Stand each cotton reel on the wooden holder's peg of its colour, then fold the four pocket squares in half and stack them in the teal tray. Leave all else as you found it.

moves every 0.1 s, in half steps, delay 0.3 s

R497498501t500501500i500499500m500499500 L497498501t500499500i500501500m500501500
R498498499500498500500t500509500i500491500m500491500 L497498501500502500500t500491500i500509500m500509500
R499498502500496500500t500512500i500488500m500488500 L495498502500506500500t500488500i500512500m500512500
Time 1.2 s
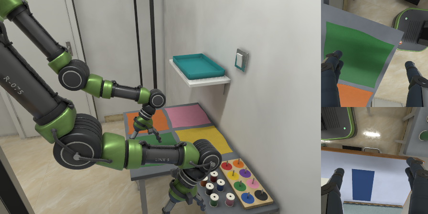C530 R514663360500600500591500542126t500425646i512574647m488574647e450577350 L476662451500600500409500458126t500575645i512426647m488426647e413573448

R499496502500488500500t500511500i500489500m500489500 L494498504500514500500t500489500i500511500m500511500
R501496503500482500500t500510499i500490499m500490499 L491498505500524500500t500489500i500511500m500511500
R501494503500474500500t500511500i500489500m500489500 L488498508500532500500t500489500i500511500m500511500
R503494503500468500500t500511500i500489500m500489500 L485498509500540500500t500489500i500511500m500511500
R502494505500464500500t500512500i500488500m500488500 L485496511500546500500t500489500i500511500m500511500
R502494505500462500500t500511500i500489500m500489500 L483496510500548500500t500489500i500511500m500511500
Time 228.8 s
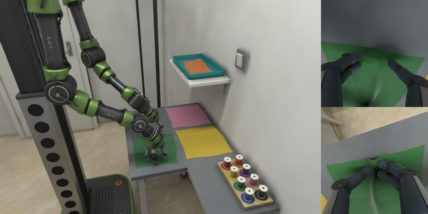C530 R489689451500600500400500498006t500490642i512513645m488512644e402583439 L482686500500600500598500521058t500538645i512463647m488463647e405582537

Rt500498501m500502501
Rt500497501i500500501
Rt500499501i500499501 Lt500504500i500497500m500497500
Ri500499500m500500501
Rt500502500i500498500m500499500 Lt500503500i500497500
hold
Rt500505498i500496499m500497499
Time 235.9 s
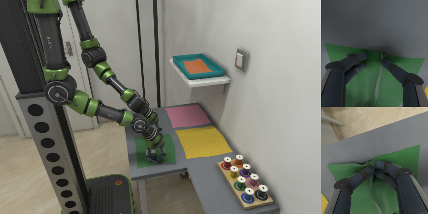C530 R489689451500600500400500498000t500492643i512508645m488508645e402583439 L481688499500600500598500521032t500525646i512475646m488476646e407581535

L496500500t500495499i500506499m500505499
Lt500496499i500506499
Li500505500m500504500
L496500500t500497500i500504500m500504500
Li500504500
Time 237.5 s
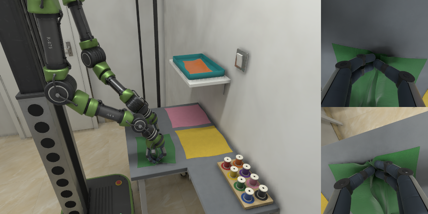C530 R489689451500600500400500498000t500492643i512508645m488508645e402583439 L480689499500600500598500521000t500505641i512493644m488492644e406582536

Lt500497499i500503499
Lm500503499
hold
Lt500498500
Lt500503501i500498500m500499500
L500500500t500509503i500493502m500493502
Lt500512503i500490502m500490502
Li500491502m500490502
L499500502t500509502i500492502m500491502
Lt500508502i500493502m500493502
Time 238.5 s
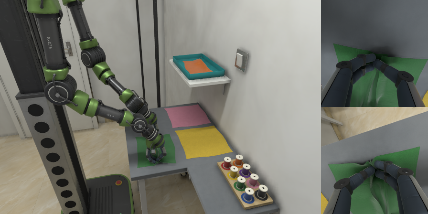C530 R489689451500600500400500498000t500492643i512508645m488508645e402583439 L479689499500600500598500521000t500505642i512494644m488494644e406582536

Lt500508502
Lt500512501i500489501m500490501
L497502501t500512501i500489501m500489501
L499502502t500513501i500487501m500488501
Lt500515501i500486501m500486501
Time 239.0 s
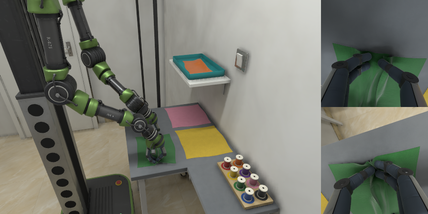C530 R489689451500600500400500498000t500492643i512508645m488508645e402583439 L480689499500600500598500521014t500516645i512485646m488484646e406582536

L501502503t500512501i500487501m500488501
Li500490500m500490500
Lt500505500i500487500m500488500
Lm500489500
L499502502t500509499i500486499m500486499
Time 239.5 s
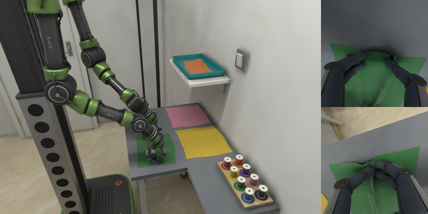C530 R489689451500600500400500498000t500492643i512508645m488508645e402583439 L480688499500600500598500521040t500530646i512473647m488473647e406582536

Lt500509499i500489499
L502502501t500513499i500487499m500487499
Lt500505500
Lt500508500i500488499m500488499
L502500501t500508501
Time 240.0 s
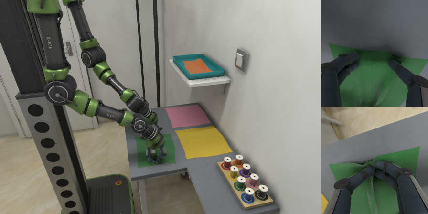C530 R489689451500600500400500498000t500492643i512508645m488508645e402583439 L480689499500600500598500521065t500540645i512458646m488458646e406582536

Lt500512500i500489499m500492499
L504500502t500510500i500499501m500502501
Lt500508500i500505502m500505502
Li500505502
Lt500495500i500506501m500507501
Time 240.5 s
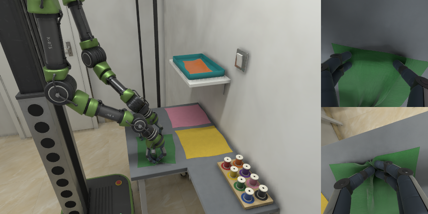C530 R489689451500600500400500498000t500492643i512508645m488508645e402583439 L481689499500600500598500521089t500549645i512444645m488444645e407581535

Lt500488500i500509501m500510501
Lt500484500i500511501m500512501
Li500511501
Lm500510500
Li500508500m500509500
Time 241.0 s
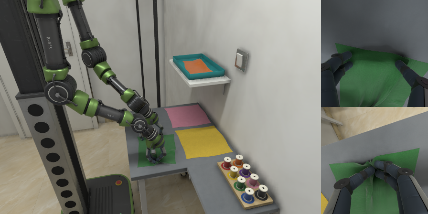C530 R489689451500600500400500498000t500492643i512508645m488508645e402583439 L481689499500600500598500521087t500551645i512446646m488447646e407581535

Li500508500m500508500
hold
L499496502t500501500i500505500m500504500
L497490501t500502500m500503500
L497484501t500504500m500501500
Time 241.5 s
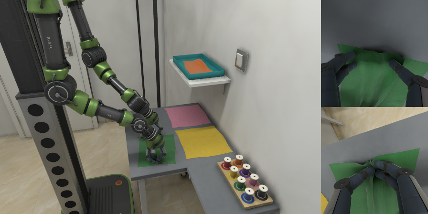C530 R489689451500600500400500498000t500492643i512508645m488508645e402583439 L481689499499600500598501521068t500539645i512452647m488455646e407581535

L500478500t500499500i500502500m500502500
L506478502i500505500m500504500
L514482504t500497500i500502500m500502500
L521488507m500502500
L526490506t500495500i500507500m500507500
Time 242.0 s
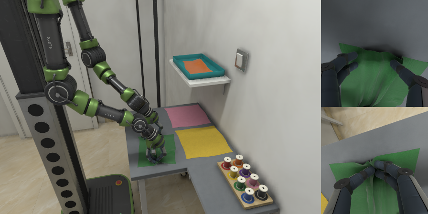C530 R489689451500600500400500498000t500492643i512508645m488508645e402583439 L481687500500600500598500521067t500542646i512457647m488458647e406582536

L524494506t500495500i500512500m500510500
L520496504t500493500i500512500m500512500
L516498504i500506500m500505500
L512498503t500495500i500505500m500505500
Lt500495500
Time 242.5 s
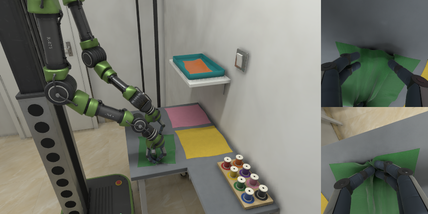C530 R489689451500600500400500498000t500492643i512508645m488508645e402583439 L484684500500600500598500521057t500537646i512462647m488463647e407581536

L502500501t500498500i500502500
Lt500498500i500502500
Lt500497499i500502499m500502499
Lt500498500i500501500m500501500
hold
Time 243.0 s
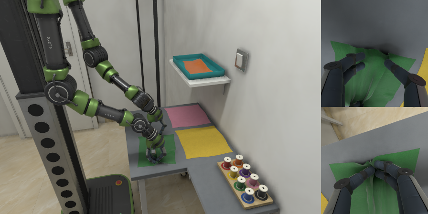C530 R489689451500600500400500498000t500492643i512508645m488508645e402583439 L487684501500600500598500521039t500529646i512473647m488473647e409581535

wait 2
L499498502500504500500t500497500i500502500m500502500
L501498503500508500500
L503500503500510500500t500494498i500505499m500504499
L505502504500512500500t500495500i500505500m500505500
L505506504500510500500t500496500
L502508505500508500500t500497501i500504501m500504501
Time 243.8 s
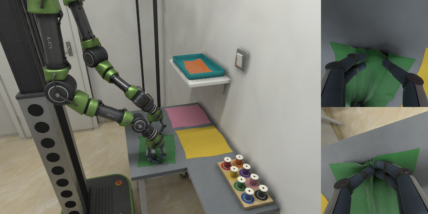C530 R489689451500600500400500498000t500492643i512508645m488508645e402583439 L488684501500600500598500519032t500525645i512475646m488476646e409581535

L501510503t500497500i500504500m500504500
L499512502t500497499i500502499m500502499
L500514500t500498500i500502500m500502500
L498514499t500497499i500503499m500503499
L500514500t500494498i500505499m500505499
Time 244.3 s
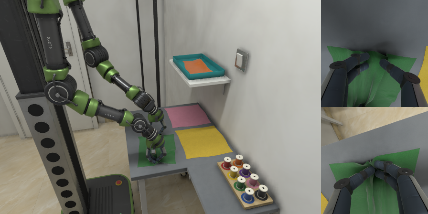C530 R489689451500600500400500498000t500492643i512508645m488508645e402583439 L488686502500600500599500513020t500519645i512482647m488482647e410581536

L497512501t500501500i500499500m500499500
Lt500499500i500501500m500501500
L497504501t500497499i500503499m500502499
Lt500496499i500503499
Lt500498500m500502500
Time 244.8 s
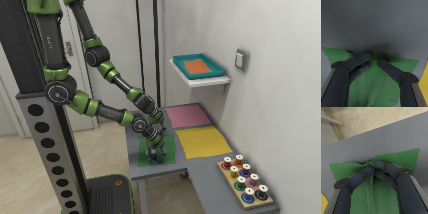C530 R489689451500600500400500498000t500492643i512508645m488508645e402583439 L488689502500600500599500513014t500515644i512484646m488485646e412580534

Li500501500
Lt500501501i500500501m500500501
Lt500502501i500499501m500500501
hold
L500504500t500501500i500500501m500501500
Lt500499500i500501500m500502500
Lt500497499i500502499m500503499
Lt500494498i500505498m500506498
Lt500493497i500506498m500507498
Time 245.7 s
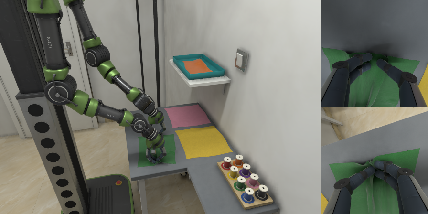C530 R489689451500600500400500498000t500492643i512508645m488508645e402583439 L488689502500600500599500513009t500513644i512487646m488486646e413580534

hold
L499502502m500506499
Lt500498500i500502500m500505499
Li500502500
Li500502500
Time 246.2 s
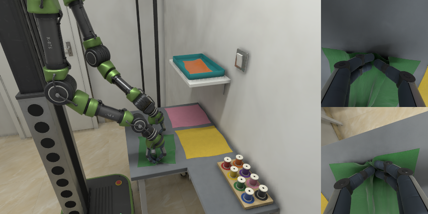C530 R489689451500600500400500498000t500492643i512508645m488508645e402583439 L488689502500600500599500513001t500507642i512491644m488488645e413580534

Lt500499500m500502500
hold
L498492499t500502501i500500501m500499501
L496486498t500508503i500494502m500494502
L494480498t500514503i500489502m500489502
L493478497t500510503i500492502m500492502
L492478499500502500500t500514502i500487501m500487501
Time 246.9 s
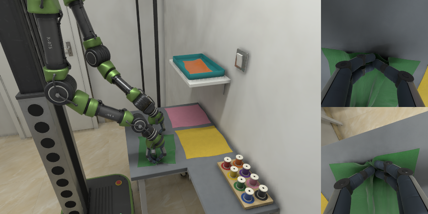C530 R489689451500600500400500498000t500492643i512508645m488508645e402583439 L488689502500600500599500513000t500505642i512493644m488493644e413580534

L494480500t500505501i500495501m500495501
L498486499t500511500i500489500m500489500
L499492502t500509500i500491500m500491500
L502500501
L502506501
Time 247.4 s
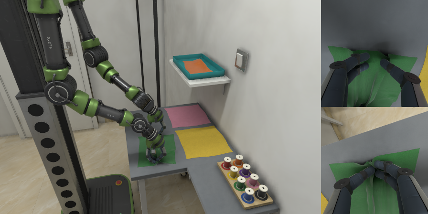C530 R489689451500600500400500498000t500492643i512508645m488508645e402583439 L488685501500600500599500513024t500521646i512480647m488480647e409581536

L500512500
L499516502
L499518502
L500516500
L498512499
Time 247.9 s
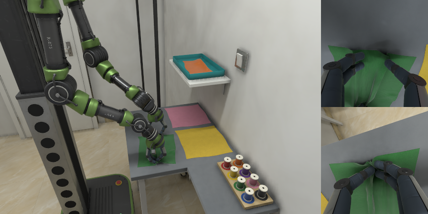C530 R489689451500600500400500498000t500492643i512508645m488508645e402583439 L488685501500600500599500512042t500530646i512471647m488471647e409581536

L498510499
hold
L497504501
hold
hold
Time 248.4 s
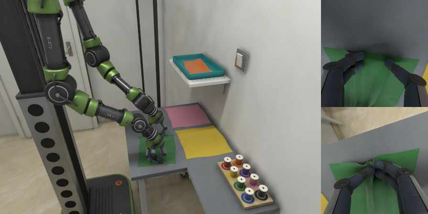C530 R489689451500600500400500498000t500492643i512508645m488508645e402583439 L488688501500600500599500512042t500530646i512471647m488471647e412580534

Lt500498500i500502500m500502500
Lt500494499i500505499m500505499
Lt500490497i500508498m500508498
L497504501500500500500t500489497i500508498m500508498
Lt500493498m500505499
L497500501t500498500i500502500m500502500
Lt500501502i500501501m500501501
